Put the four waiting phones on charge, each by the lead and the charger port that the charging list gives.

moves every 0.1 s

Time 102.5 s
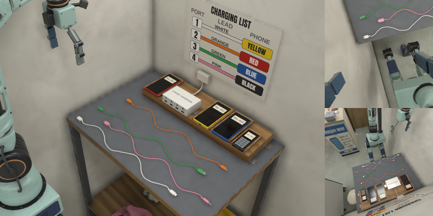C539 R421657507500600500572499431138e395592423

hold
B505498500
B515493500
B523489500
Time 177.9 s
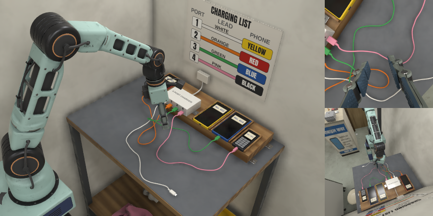C539 R504715489517598502509501400040e437600437

R506505456499518500500
R505506456499518500500
R505508455499518500500
R505509455500518500500
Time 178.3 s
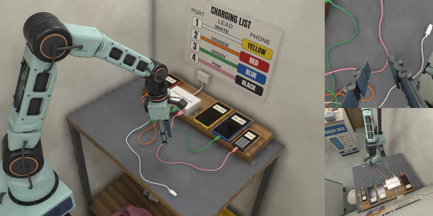C539 R506718469517599497482500402040e434598433

R505509455500518500500
R505509455499518500500
R505510456499518500500
R506510456499518500500
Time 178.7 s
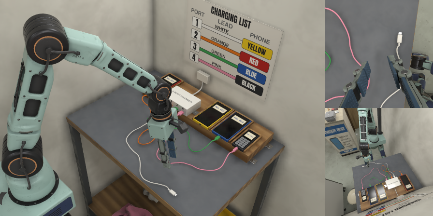C539 R508722449516598493455501411040e433598430

R505510459500518500500e507502492
R504509464500518500500e508502492
R503507471499516500500
R502505481499513500500
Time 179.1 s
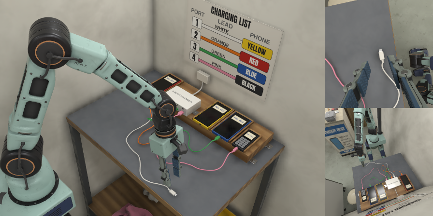C539 R510726434513599489434500425040e436598427

R501503489500509500500
hold
hold
R500500500
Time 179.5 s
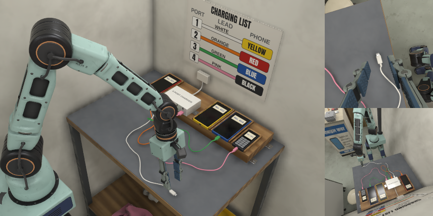C539 R510727433512599488430500429040e437599427

hold
R499505501499500500483
R498515503499499500500
R497521504
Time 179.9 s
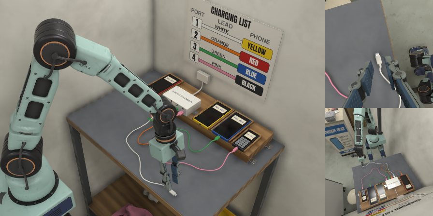C539 R509731433512598488430500428023e439600428

R498521503
R499519502
R500516501
R500512500
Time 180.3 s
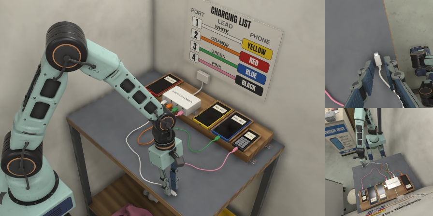C539 R509738434512598488430500428023e444602430

R500509500
R499505500
R500503500
hold
R500503500500500500490
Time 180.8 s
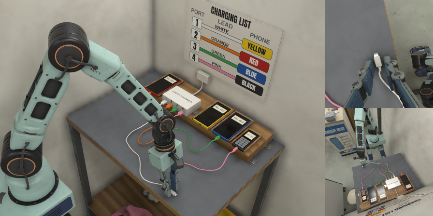C539 R509740434512598488430500428023e446603430

R500503500500500500490
R500503500500500500490
R500502500500500500493
R500502500500500500494
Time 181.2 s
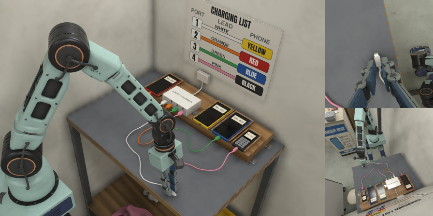C539 R509740434512598487430500428012e446603430

R500502500500500500494
R500502500500500500494
hold
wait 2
R500496500
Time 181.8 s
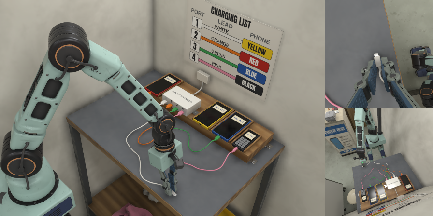C539 R509740434512598487430500428011e446603430

R500490500500499500500
R500484501500495500500
R501481503500491500500
R502477507500486500500
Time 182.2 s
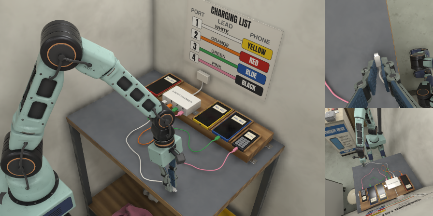C539 R509734435514598488436500423011e441601428

R503474512500483500500
R504475517500482500500
R505478521500482501500
R506482525500482501500
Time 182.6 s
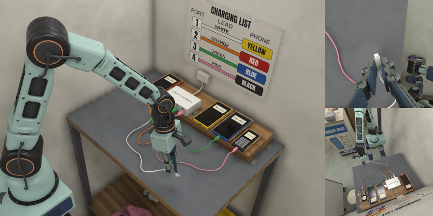C539 R510724440516598492456500410011e435598426

R507485527500482500500
R506488528501482500500
R506491529501482500500
R507495530500482500500
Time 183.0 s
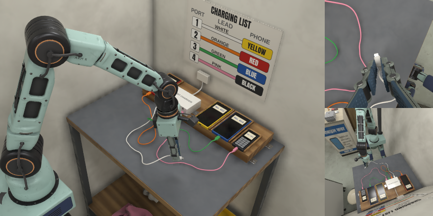C539 R514718454517599497485500401011e435598427

R508498531500482500500
R508501531501482500500
R507503531501482500500
R507505530500482499500e516508503
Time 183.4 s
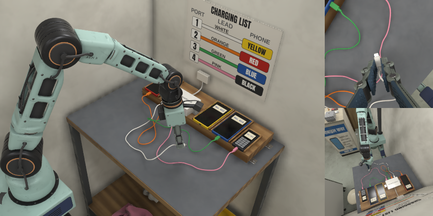C539 R517718467517599502513500401011e441601430

R507506530500482499500
R507508529501482500500
R506509529501482500500
R506509529501482500500
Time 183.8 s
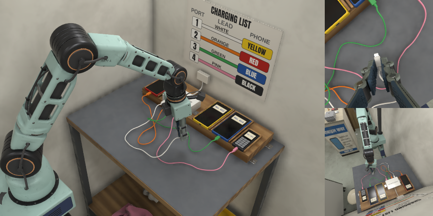C539 R520721481515599507540500408011e449605432

R507510528500482499500
R506510526500482499500
R505509522501483500500
R504506515501486500500
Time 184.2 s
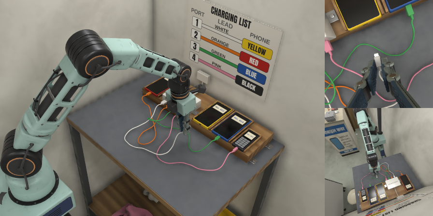C539 R523725491514599510561500421011e457611435

R503504510501489499500
R501502505500494499500
R500501501
hold
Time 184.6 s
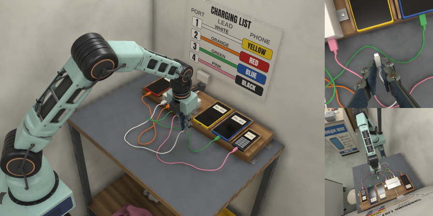C539 R524726495513598512571500429011e459613435

hold
R508503504
R516506508
R519507509
